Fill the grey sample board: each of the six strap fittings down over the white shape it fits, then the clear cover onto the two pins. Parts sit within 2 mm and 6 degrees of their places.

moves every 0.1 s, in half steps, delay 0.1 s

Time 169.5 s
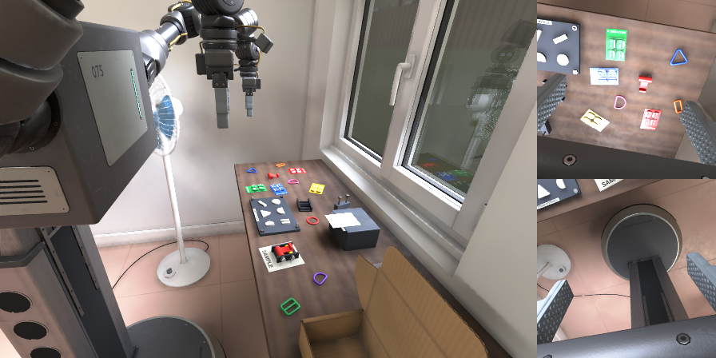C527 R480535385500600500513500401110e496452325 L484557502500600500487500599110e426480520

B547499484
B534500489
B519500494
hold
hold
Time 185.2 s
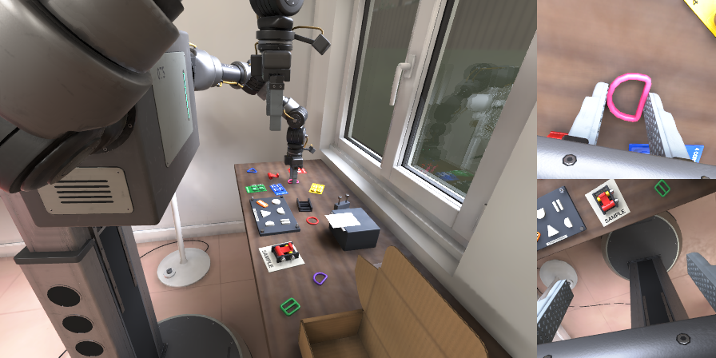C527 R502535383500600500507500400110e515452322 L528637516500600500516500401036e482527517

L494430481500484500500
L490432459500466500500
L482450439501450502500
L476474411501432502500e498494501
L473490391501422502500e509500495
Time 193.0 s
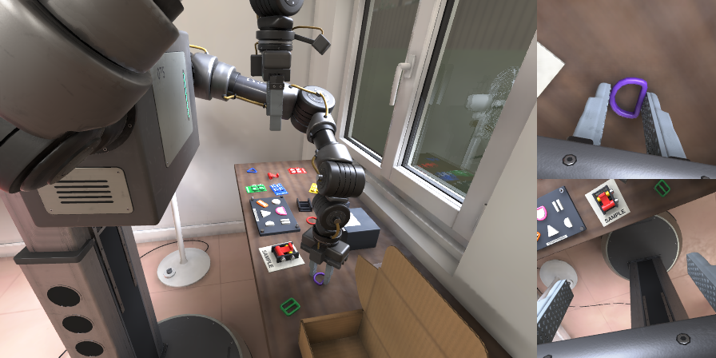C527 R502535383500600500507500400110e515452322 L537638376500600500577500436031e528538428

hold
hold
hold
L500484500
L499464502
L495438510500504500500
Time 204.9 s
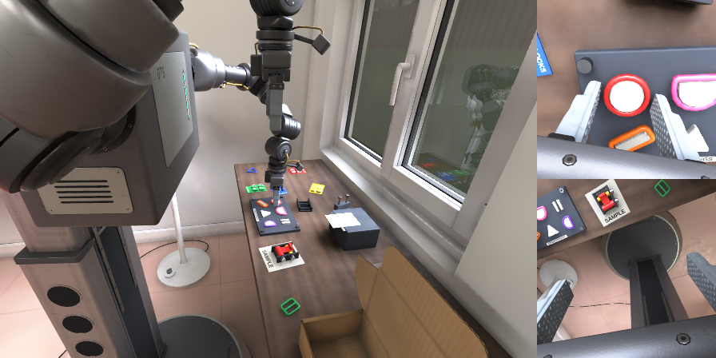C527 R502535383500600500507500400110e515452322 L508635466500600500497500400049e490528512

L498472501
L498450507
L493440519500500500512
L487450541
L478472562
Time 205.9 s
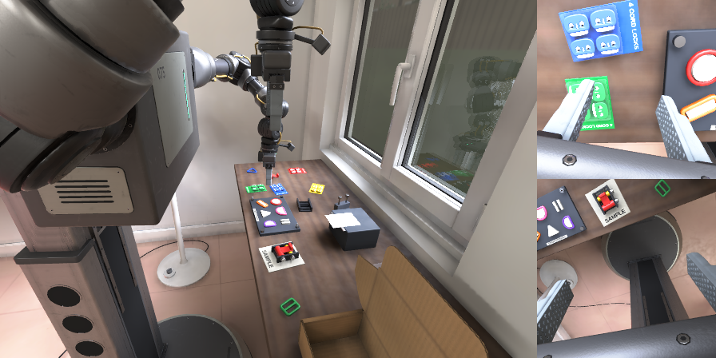C527 R502535383500600500507500400110e515452322 L499623491500600499497499400061e466520525

L459500626
L460500628
L459500626
L459500626
L460500622
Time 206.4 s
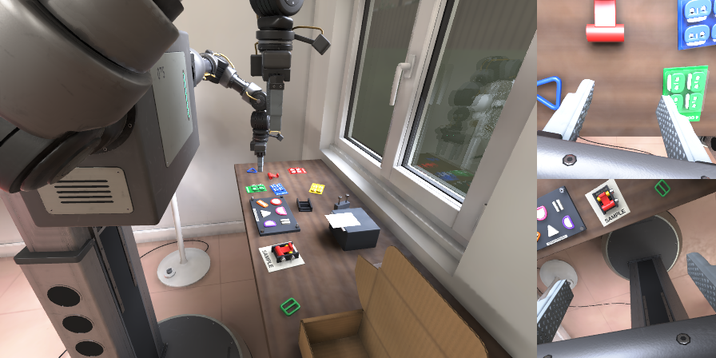C527 R502535383500600500507500400110e515452322 L489623521500600500498500400061e442519529

L466504608
L472508589
L482514561
L486516539
L495512518
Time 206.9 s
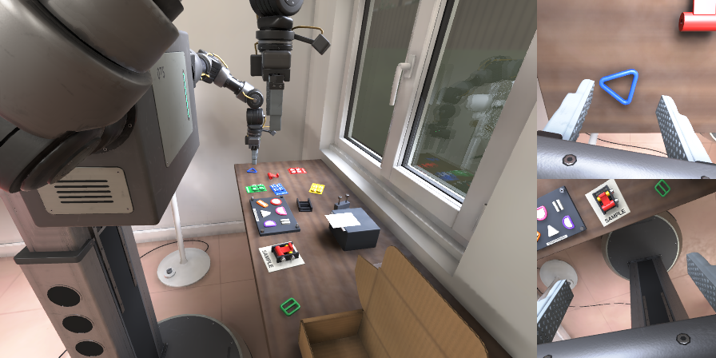C527 R502535383500600500507500400110e515452322 L482625542500600500498500400061e434519529

hold
hold
hold
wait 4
L491514498
L485530498
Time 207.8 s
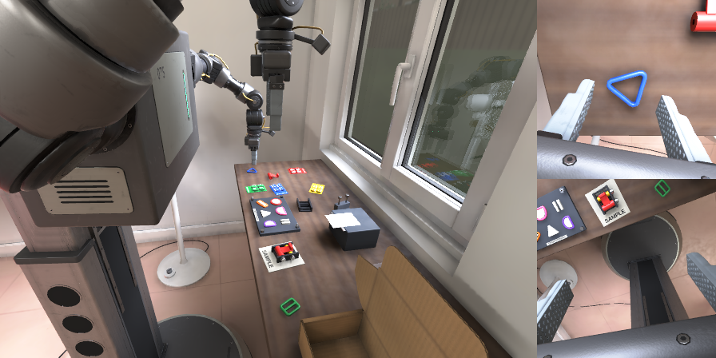C527 R502535383500600500507500400110e515452322 L482626543500600500498500400061e435519529

L480542497
L487542499
L494538500
L498530499
L499522498
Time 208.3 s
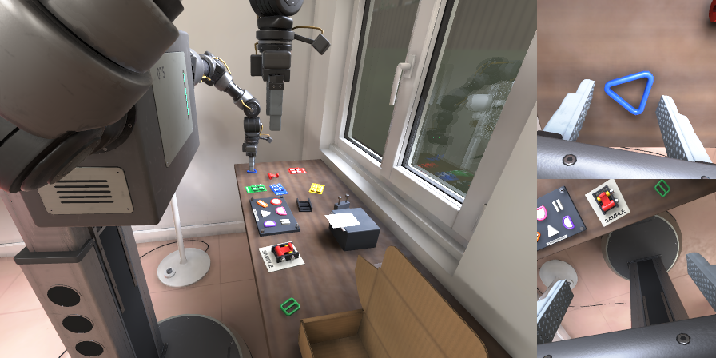C527 R502535383500600500507500400110e515452322 L479635543500600500498500400061e438521529

L500514500
hold
hold
hold
L500498500500500500460
L500498500500500500460
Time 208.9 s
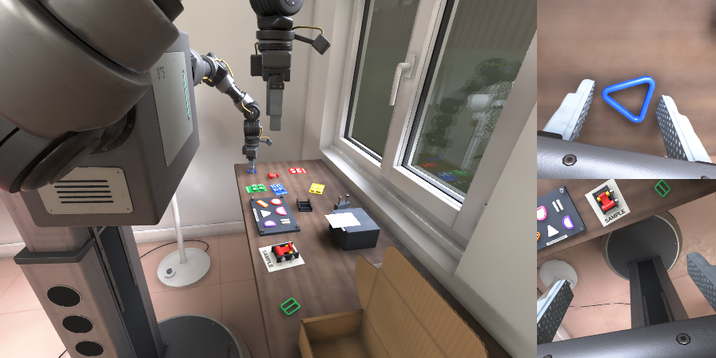C527 R502535383500600500507500400110e515452322 L479638543500600500498500400061e440522529

L500500500500500500460
L499500498500500500460
L499500498500500500490
L500500500500500500490
L500500500500500500490
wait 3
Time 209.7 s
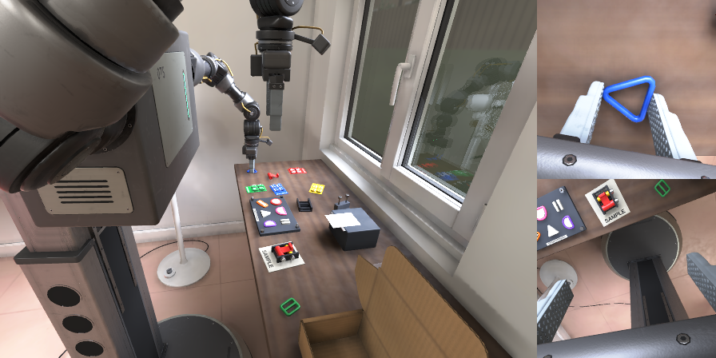C527 R502535383500600500507500400110e515452322 L479638543500600500498500400044e440522529

hold
L500486500
L499468498
L502442491500496500500
L502426477500494500500
L509432452500488500500
L512452428500482500500
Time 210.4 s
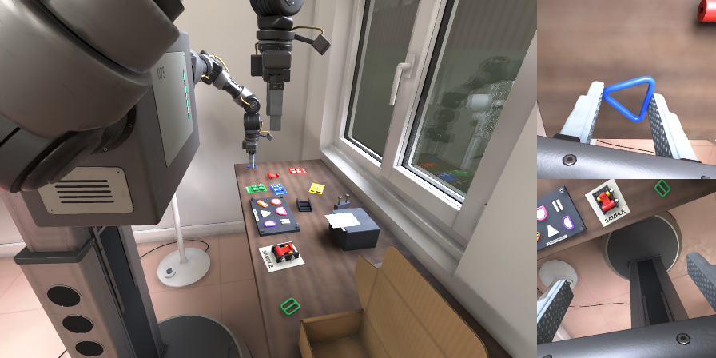C527 R502535383500600500507500400110e515452322 L479629541500600500500500400044e434519529

L519478401498474501500
L520492382498472501500
L522500369498470501500
L523500362500470500500
L523500362500470500500
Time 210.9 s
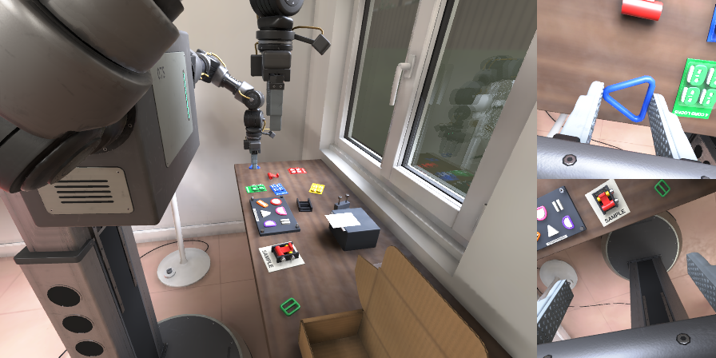C527 R502535383500600500507500400110e515452322 L483623519500600500519500402044e434519529

L523500362498472501500
L525500362498470501500e610514485
L523500364498470501500
L524498366500470500500
L521500365500470500500
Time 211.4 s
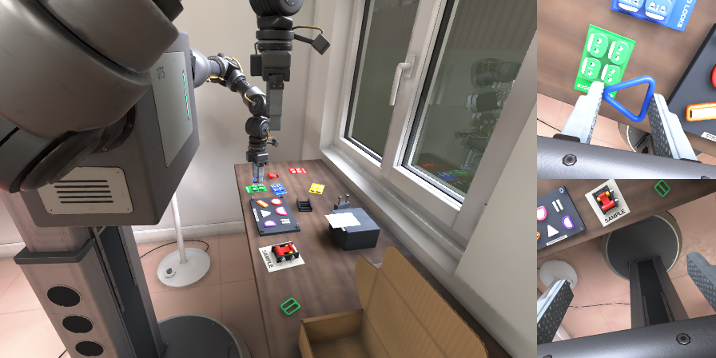C527 R502535383500600500507500400110e515452322 L489623487500600500542500409044e456522527

L523502364500470500500
L522506367498470501500e652530414
L521516384498472501500
L515528402500474500500
L512532432501480502500
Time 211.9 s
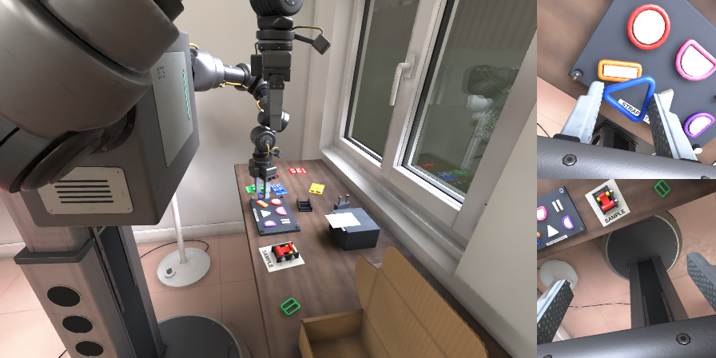C527 R502535383500600500507500400110e515451322 L495624456500600500561500421044e490529511

L508526456500486500500
L503514480
L500506492
hold
L500500500
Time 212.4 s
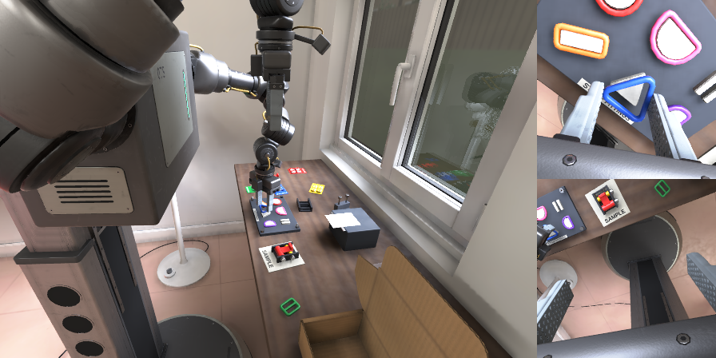C527 R502535383500600500508500400110e515452322 L497629446500600500569500428044e501535501

hold
L500506500
L498516501500502500500
L498522501
L498522501500502500500
L500518500
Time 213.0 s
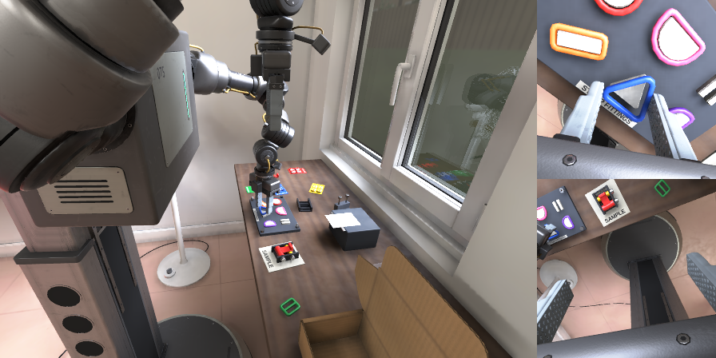C527 R502535383500600500507500400110e515452322 L497632446500600500568500427044e500537502

L500512500
L500508500
hold
L500502500500500500510
L500500500500500500506
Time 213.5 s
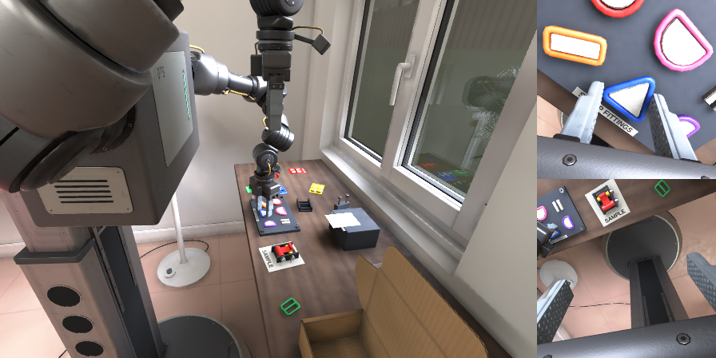C527 R502535383500600500507500400110e515452322 L497635446500600500568500427044e499539502

hold
hold
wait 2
L500484500
L500464500500502500500
L502438499500510500500
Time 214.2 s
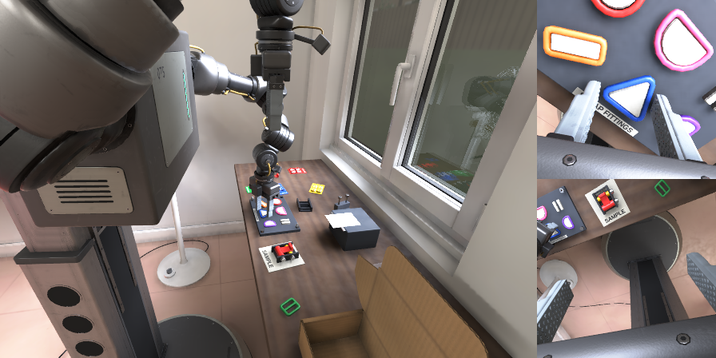C527 R502535383500600500507500400110e515452322 L497634446500600500568500427050e499538502

L499424498500520500500e518440499
L499434498500528500500
L500458500500528500500
L500482500501518502500
hold
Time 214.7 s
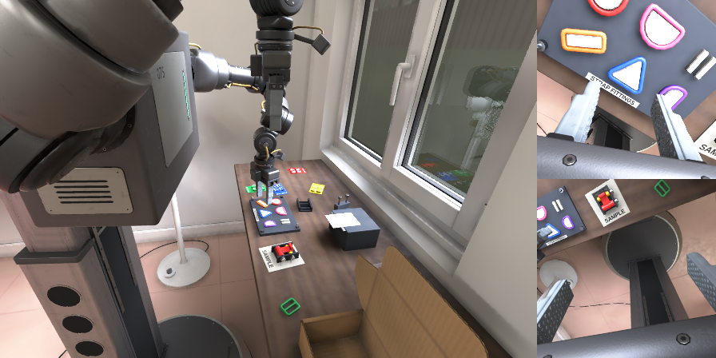C527 R502535383500600500507500400110e515452322 L497620446500600500556500417050e502528502

L500500500500502500500
hold
hold
hold
B499500497
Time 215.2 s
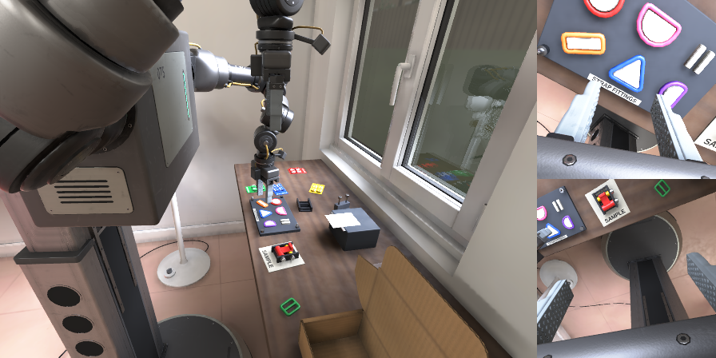C527 R502535383500600500507500400110e515452322 L497619446500600500553500415050e502527502

B497500489
B494500478
L499498498 B491500465
L499498496 B487501454
R499500496 L501498496 B484501444
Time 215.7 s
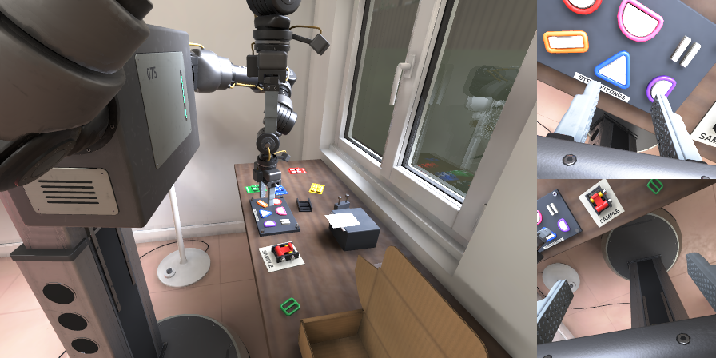C527 R500535377500600500500500400110e510452317 L500620441500600500547500412050e507527497

B482501437
B480501430
B478501423
B477502420
R498498499 B477502418
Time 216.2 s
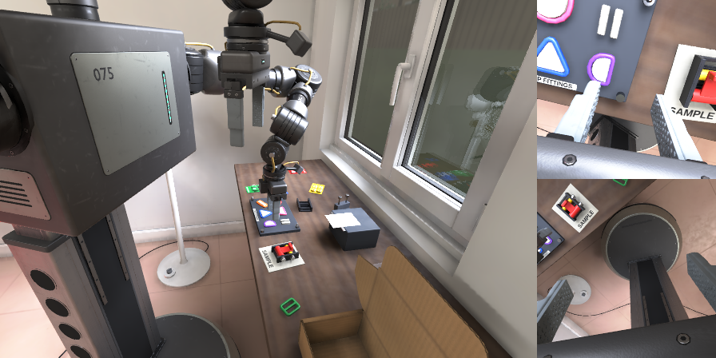C527 R490535358500600500476500403110e487452299 L505619420500600500524500403050e526527474

B477502418
B478502423
B479502426
B480501431
B482501438
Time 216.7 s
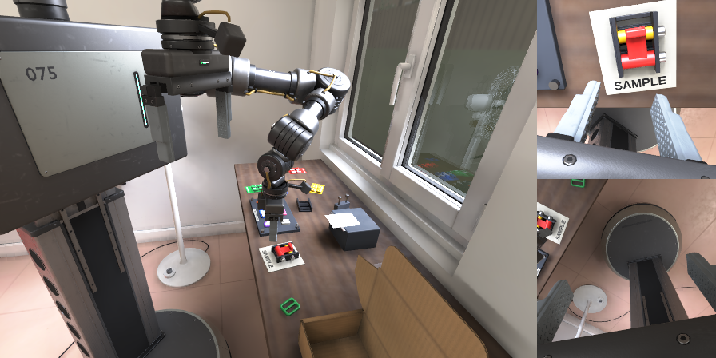C527 R473535341500600500449500414110e452452284 L505619396500600500495500400050e540527442

B485501446
B488501454
B491501467
R502502501 B494501479
L501500502
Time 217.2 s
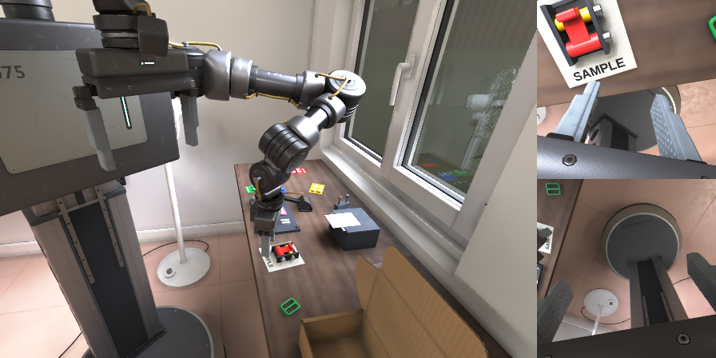C527 R461535333500600500436500423110e429452281 L501619382500600500479500402050e544527420

R503500503 L501500504
hold
hold
hold
hold
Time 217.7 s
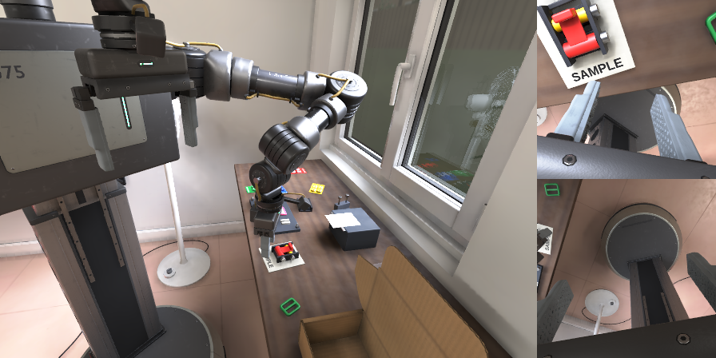C527 R461535333500600500435500424110e428452281 L501619382500600500478500402050e544527418

hold
hold
L506502492500492500500
L511506480500480500500
L523510458500460500500
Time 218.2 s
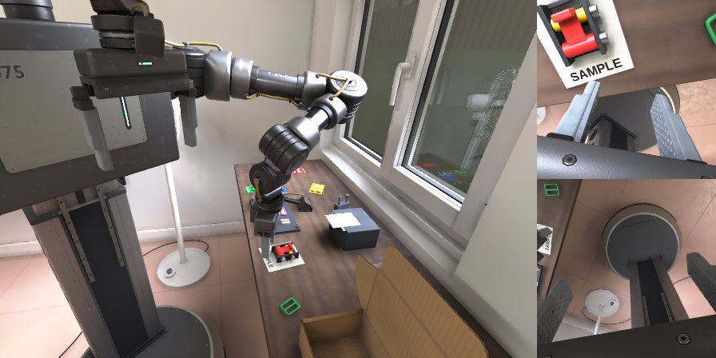C527 R461535333500600500435500424110e427452281 L502620382500600500481500402050e544527418

L533514441500442500500
L548516420500426500500
L554516405500420500500
L554516407500420500500
L544514421500428500500e494504450
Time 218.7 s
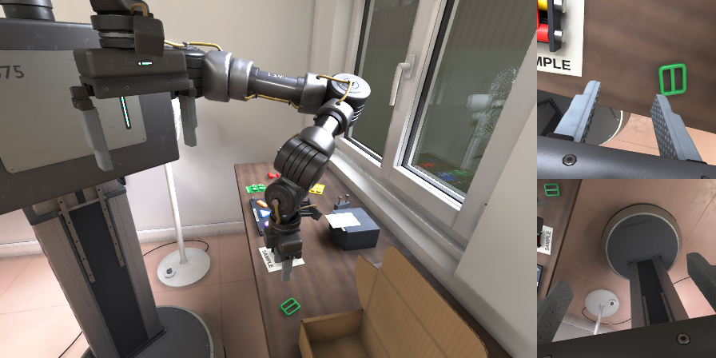C527 R461535333500600500435500424110e427452281 L512623365500600500533500406050e544528411

L532516445499446498500
L521516465499466498500
L510512485499484498500
L502506493
hold
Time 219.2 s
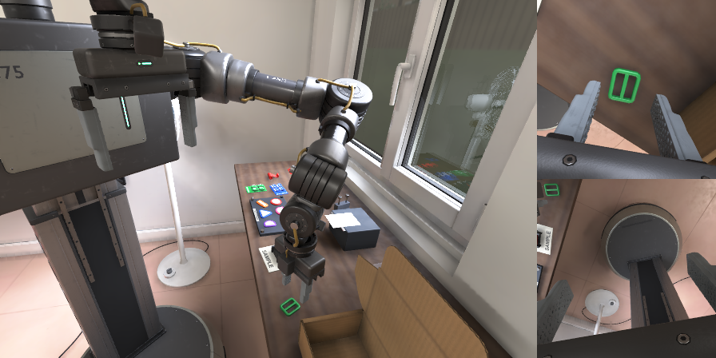C527 R461535333500600500435500424110e427452281 L518626355500600500562500422050e543530402

L500500500500500500500
hold
hold
L493514496
L488530493
L486542494
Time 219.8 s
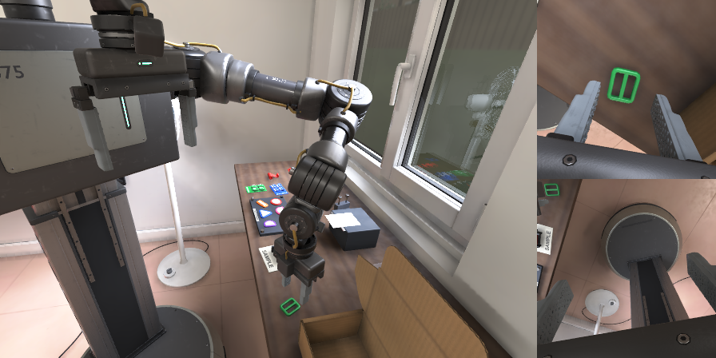C527 R461535333500600500435500424110e427452281 L517628354500600500562500422050e543530402

L492542494
L495538497
L498532499
L500522500
L500514500
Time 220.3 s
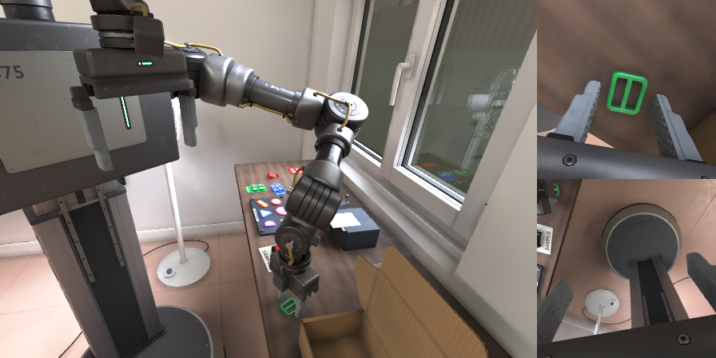C527 R461535333500600500435500424110e427452281 L516637353500600500562500422050e541537400

hold
hold
L500500500
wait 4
L499500502
hold
hold
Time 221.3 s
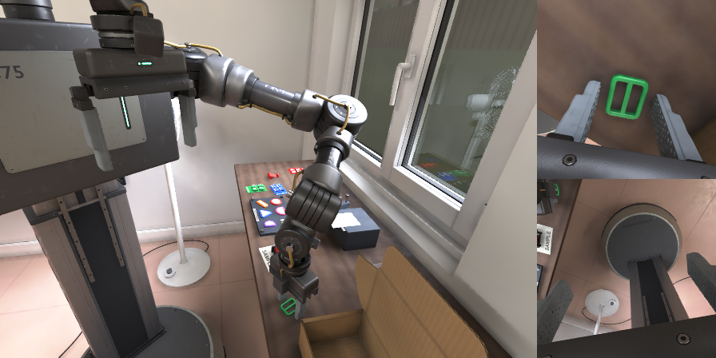C527 R461535333500600500435500424110e427452281 L515638354500600500562500422050e540539400

hold
L500500500500500500460
L500500500500500500460
L500500500500500500460
L500500500500500500466
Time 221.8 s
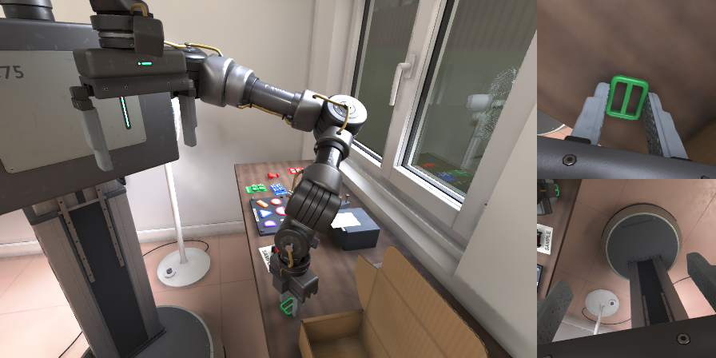C527 R460535333500600500435500424110e427452281 L515638354500600500562500422033e540539400

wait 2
L500482500
L501464502
L501436512500502500500e515450515
L500424529500506500500
L500434556500512500500
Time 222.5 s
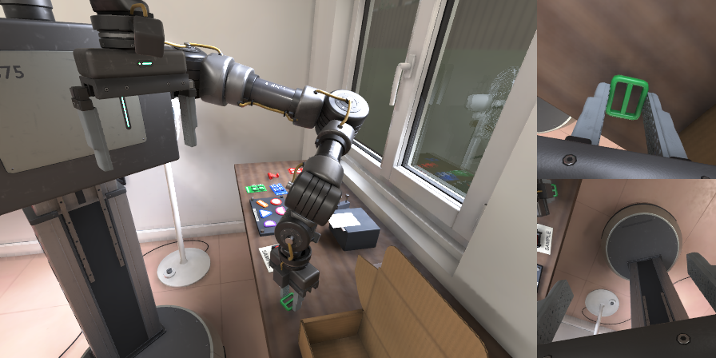C527 R461535333500600500435500424110e427452281 L516633355500600500562500422033e542535401

L500460587501516502500
L502484616501518502500
L503494634500520500500
L503500647500520500500
L500500646500520500500
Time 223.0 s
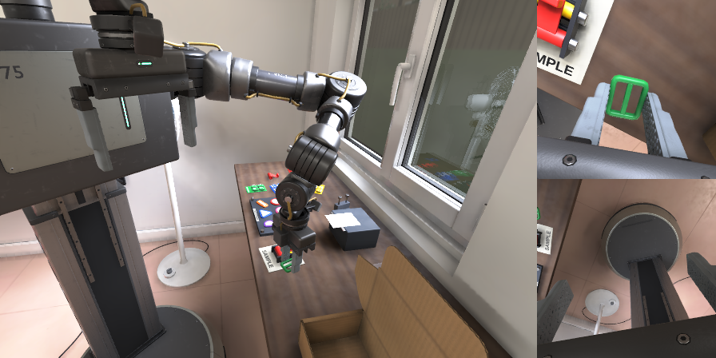C527 R461535333500600500435500424110e427452281 L516623375500600500552500415033e544528422

L501500648500520500500
L503500647502522499500
L503502647502522499500
L502506643500522500500
L502518629500520500500
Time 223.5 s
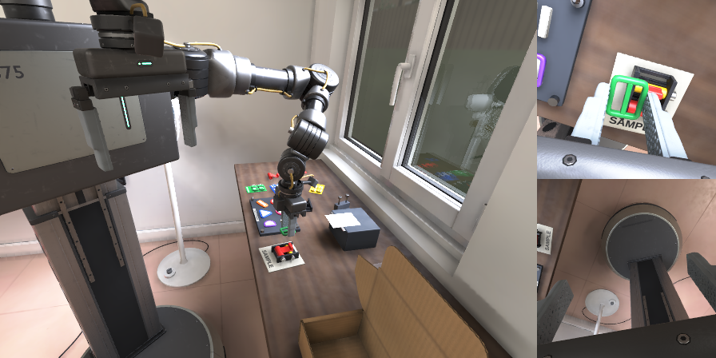C527 R461535333500600500435500424110e427452281 L516623410500600500537500407033e533525461

L503530612500518500500
L502534579500514500500
L502528551500510500500
L501518525
hold
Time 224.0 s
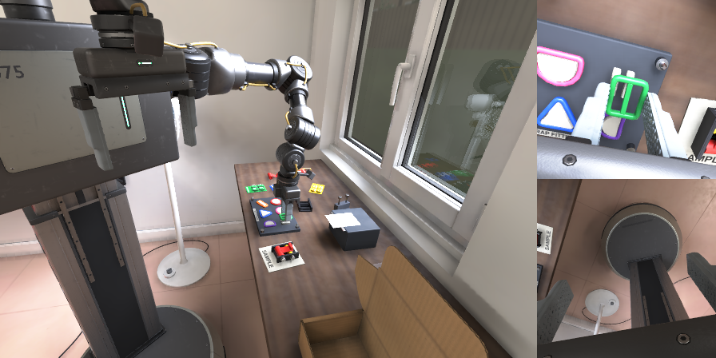C527 R460535333500600500435500424110e427452281 L516629433500600500524500403033e518522482

hold
hold
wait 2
L499500498
L499500496
hold
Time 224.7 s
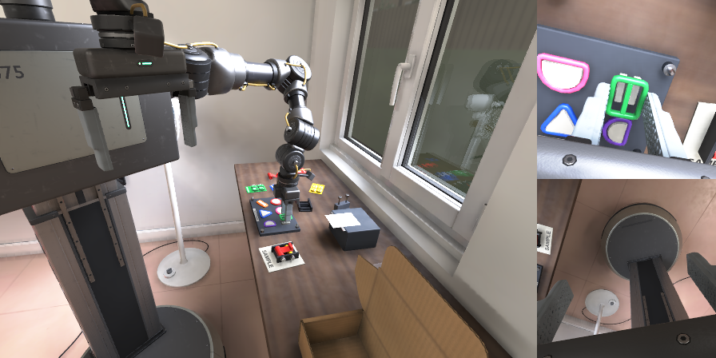C527 R461535333500600500435500424110e427452281 L516630434500600500524500403033e517522483

hold
L500498500
hold
L500500500
L500510500
L498522501500502500500
L498524501
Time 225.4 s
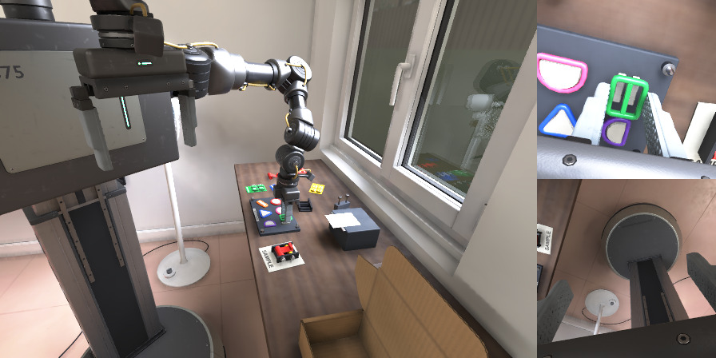C527 R460535333500600500435500424110e427452281 L516631434500600500524500403033e518522482

L498520501
L500514500
L500510500
hold
L500502500500500500510
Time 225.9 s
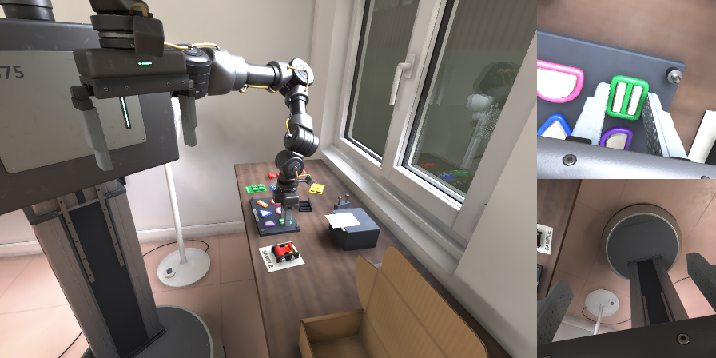C527 R460535333500600500435500424110e427452281 L516635434500600500523500403033e519524480

L499502498500500500507
hold
hold
hold
hold
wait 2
